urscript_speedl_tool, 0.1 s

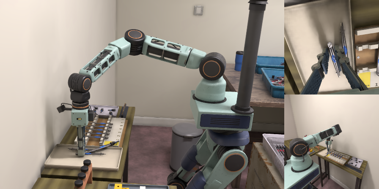R -221 641 1147, 0 100 -1, -5 1 100, 18. Base. Camera 1471, 1 33 94, 100 -4 0

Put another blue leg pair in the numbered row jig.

speedl(in_tool([-0.001, 0.002, 0.004, -0.03, 0.02, 0.04]), a=5)
rq_move(222)
set_base([0.000, 0.000, 0.00])
